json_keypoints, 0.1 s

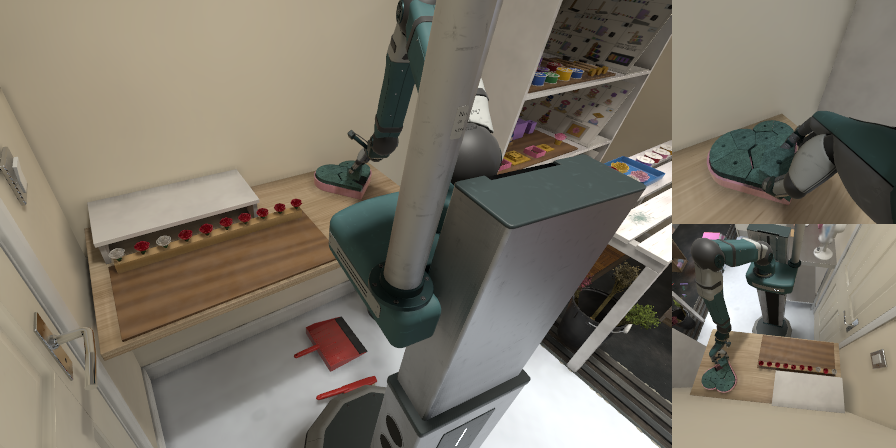R 632 -131 126, 41 33 -85, 62 -79 -1, 29, tips 15 16 125, 15 76 126, 7 44 70. Base. Camera -331 417 734, 70 -36 -61, -41 -91 6
{"arm": {"points": [582.2, -171.4, 228.0, 616.9, -112.3, 126.5, 647.1, -150.6, 126.2], "thumb": [14.6, 16.0, 124.7], "index": [14.7, 75.9, 125.8], "middle": [6.6, 43.7, 70.2]}, "base": [0.0, 0.0, 0.000]}

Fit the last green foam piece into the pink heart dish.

{"arm": {"points": [606.9, -207.8, 207.2, 648.4, -157.4, 105.2, 667.9, -184.4, 105.2], "thumb": [15.6, 20.0, 123.8], "index": [15.7, 70.9, 124.8], "middle": [6.6, 43.8, 70.8]}}
